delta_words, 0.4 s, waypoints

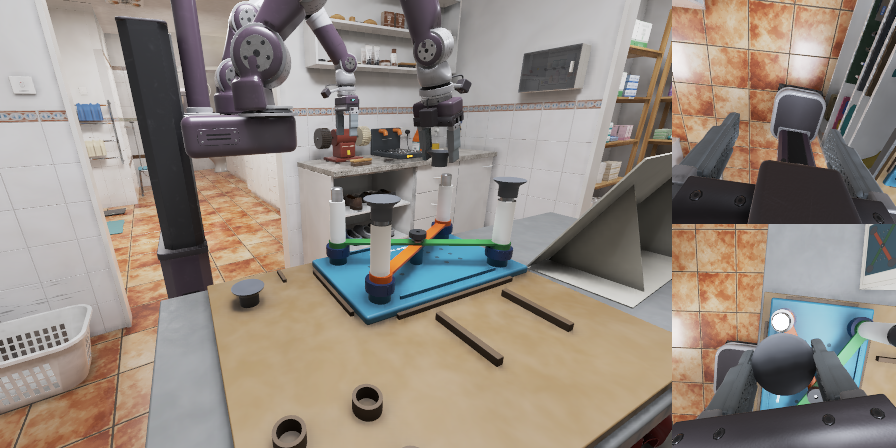R 241 90 746, 19 97 17, 67 0 -74, 58. L 37 55 1195, 0 100 0, 43 0 -90, 94. Base. Camera 1192, -1 32 95, 100 2 0

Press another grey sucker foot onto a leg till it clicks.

R right 24 down 15 away 22 close 10 L right 1 B500500500
